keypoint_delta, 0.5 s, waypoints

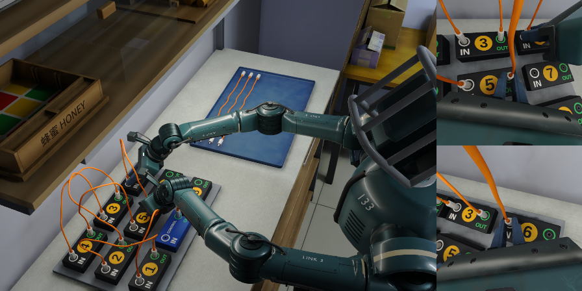R -273 999 1005, -64 77 -6, -12 -2 99, 13. L -206 1001 904, -47 76 44, 68 0 73, 13. Base. Camera 1882, 0 65 76, 100 0 0

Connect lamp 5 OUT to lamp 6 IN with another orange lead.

R499496500500502511503502486 L499497499493502491510502509 B500500500
